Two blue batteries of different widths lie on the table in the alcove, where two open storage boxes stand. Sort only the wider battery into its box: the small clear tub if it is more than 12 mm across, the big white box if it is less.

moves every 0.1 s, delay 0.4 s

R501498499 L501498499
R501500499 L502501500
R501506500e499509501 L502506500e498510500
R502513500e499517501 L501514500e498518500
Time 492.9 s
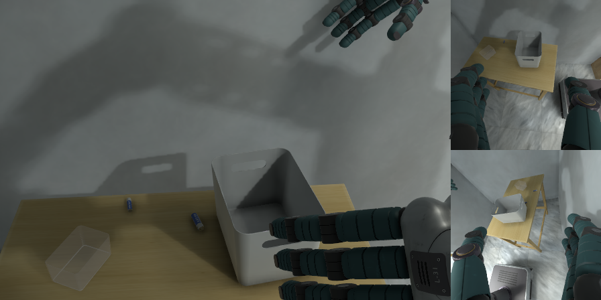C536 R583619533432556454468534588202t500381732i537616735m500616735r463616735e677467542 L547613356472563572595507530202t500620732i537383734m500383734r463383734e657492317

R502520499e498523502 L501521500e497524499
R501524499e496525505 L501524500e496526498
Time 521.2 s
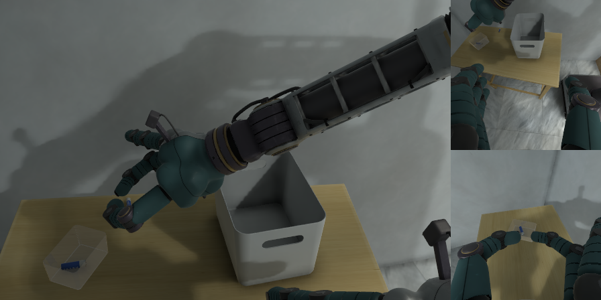C536 R447662431415552509510500599023t500473708i537663708m500524711r463661710e614555408 L547644356472563572595507530202t500620732i537383734m500383734r463383734e657521318

hold
hold
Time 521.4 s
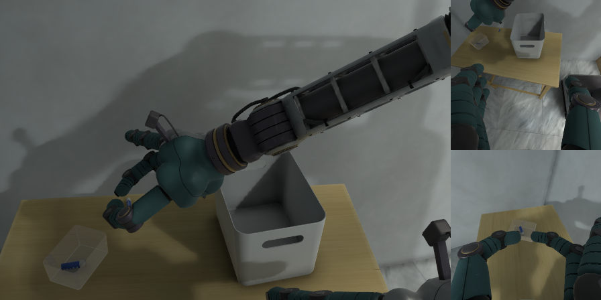C536 R447662431415552509510500599023t500473708i537663708m500524711r463661710e614555408 L547644356472563572595507530202t500620732i537383734m500383734r463383734e658521317

R501498501
hold
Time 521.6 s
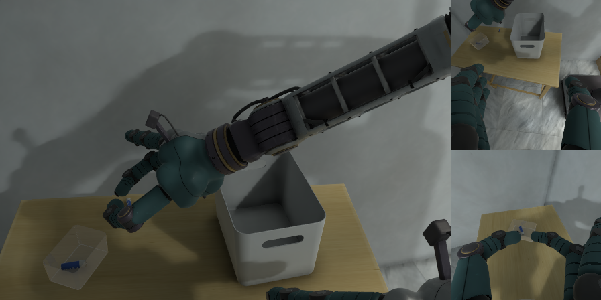C536 R447662431415552509510500599023t500473708i537663708m500524711r463661710e614555408 L547644356472563572595507530202t500620732i537383734m500383734r463383734e658521317

hold
hold
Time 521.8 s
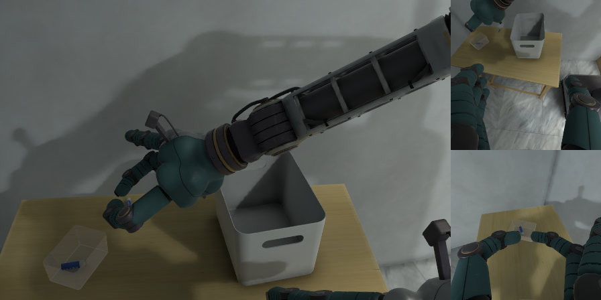C536 R447662431415552509510500599023t500473708i537663708m500524711r463661710e614555408 L547644356472563572595507530202t500620732i537383734m500383734r463383734e658521318

hold
hold
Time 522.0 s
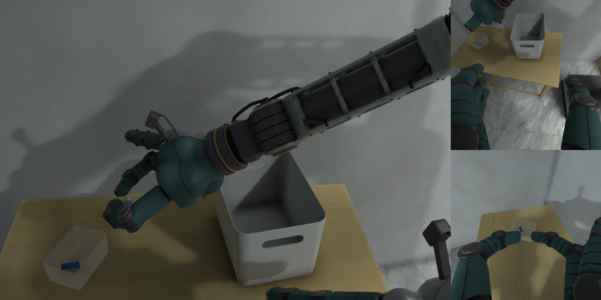C536 R447662431415552509510500599023t500473708i537663708m500524711r463661710e614555408 L547644356472563572595507530202t500620732i537383734m500383734r463383734e658521318

done
